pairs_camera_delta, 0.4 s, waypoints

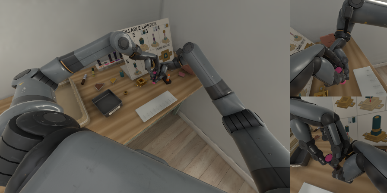R 55 -101 564, -52 84 16, -58 -49 65, 7, tips 17 30 124, 25 60 125, 6 45 63, -14 43 57. L 52 -127 521, 33 76 56, -71 59 -38, 13, tips 18 -31 123, 25 -60 124, 6 -62 124, -13 -42 58. Base. Head 22 54. Camera 492, 0 -59 -81

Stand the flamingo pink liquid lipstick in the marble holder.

R: position x=+0 y=+0 z=+0 rotation rx=-0.1 ry=+1.2 rz=+1.0 grip=+7 thumb thumb_x=-1 thumb_y=-6 thumb_z=+0 index index_x=+0 index_y=+6 index_z=+0 middle middle_x=+0 middle_y=+0 middle_z=+1 ring ring_x=+0 ring_y=+0 ring_z=+1 | L: position x=+0 y=+1 z=+0 rotation rx=+0.0 ry=+0.0 rz=+0.1 grip=-13 thumb thumb_x=+0 thumb_y=-13 thumb_z=-4 index index_x=+0 index_y=+6 index_z=-2 middle middle_x=+0 middle_y=+7 middle_z=-3 ring ring_x=+0 ring_y=-1 ring_z=-1 | head pan=+0.1 tilt=+0.0
